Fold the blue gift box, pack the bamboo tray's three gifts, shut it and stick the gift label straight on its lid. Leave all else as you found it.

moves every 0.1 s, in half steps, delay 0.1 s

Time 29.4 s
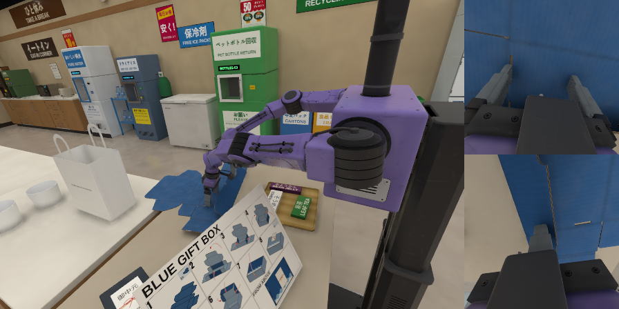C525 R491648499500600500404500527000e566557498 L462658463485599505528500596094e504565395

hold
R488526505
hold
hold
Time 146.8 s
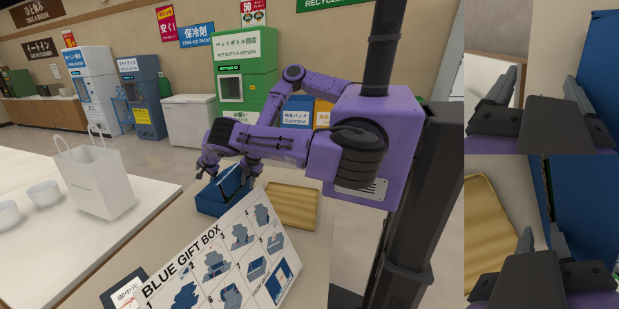C525 R506638455479597512415476547040e564529491 L455634482469577556571558461079e493549382

R496510499
R496522501
R496528499
R498528499 L502502501
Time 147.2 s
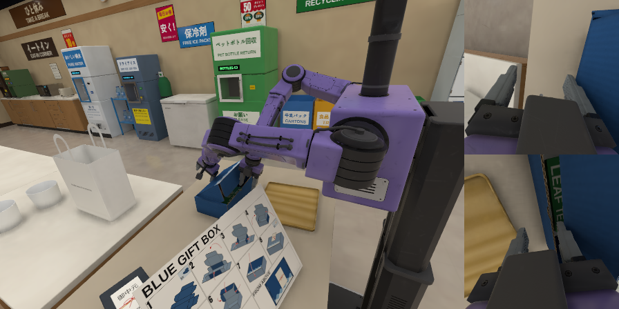C525 R506639455479597512415476547049e564530491 L455634482469577556571558460079e493549382

L500482500
L501462496497498497500
L509444482490496491500
L519438468481492484500e489460472
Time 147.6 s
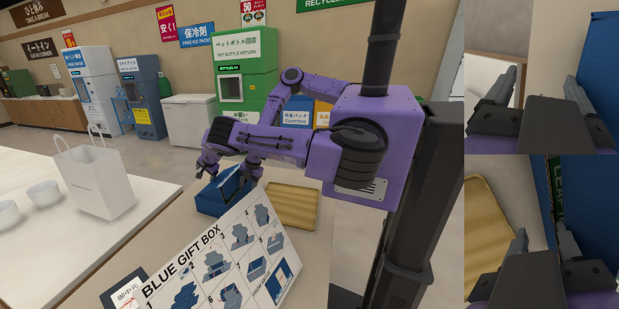C525 R505642455479597512415476547049e562532490 L455632482469577555572557460080e492548381

L529450454473490478500
L536462446470490473500
L539474442468490472500
L543482441468490472500
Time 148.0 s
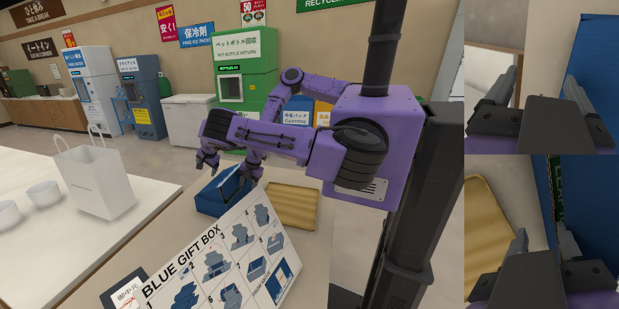C525 R505642455479597512415476547050e562532490 L459623476475586544579545458080e491542377

L544498446473490476500
L542514454478492481500
L532524467
L522526479491498493500
